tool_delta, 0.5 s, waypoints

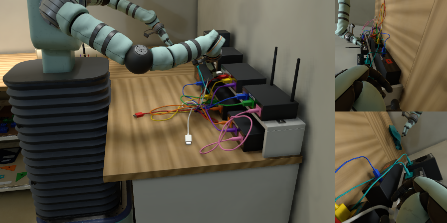R 179 414 1211, 28 95 13, -10 -10 99, 18, tips 14 18 91, 14 60 92, 6 37 61. L 18 413 1684, 60 79 14, -23 0 97, 8, tips 14 -25 90, 15 -54 92, 6 -37 62. Base. Camera 531, -1 43 90, 100 2 0

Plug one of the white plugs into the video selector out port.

R501501499500500500492t500506500i500495500m500500501 L500500499500500500499t500500500i500500500m500500499 B500500500
